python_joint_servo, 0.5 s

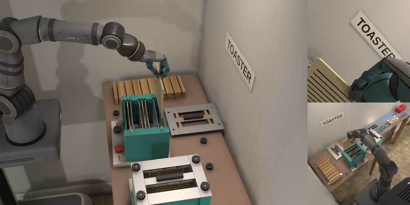R joints 38 3 25 91 11 39 -16, 550 -82 305, 19 -1 -98, 98 -5 19, 0, tips 13 35 104, 18 44 106, 3 45 105. Torso joints 530. Base. Camera 367 -1020 1009, 13 75 -65, 99 -17 0
arm.servo_j([0.667, 0.059, 0.439, 1.591, 0.191, 0.676, -0.287])
arm.gripper.move(0.000)
arm.move_thumb(0.013, 0.035, 0.104)
arm.move_index(0.018, 0.044, 0.106)
arm.move_middle(0.003, 0.045, 0.105)
torso.move(0.530)
base.move(0.000, 0.000, 0.000)

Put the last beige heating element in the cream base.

arm.servo_j([0.680, 0.056, 0.425, 1.657, 0.222, 0.617, -0.339])
arm.move_thumb(0.021, 0.076, 0.073)
arm.move_index(0.014, 0.012, 0.083)
arm.move_middle(0.005, 0.029, 0.095)
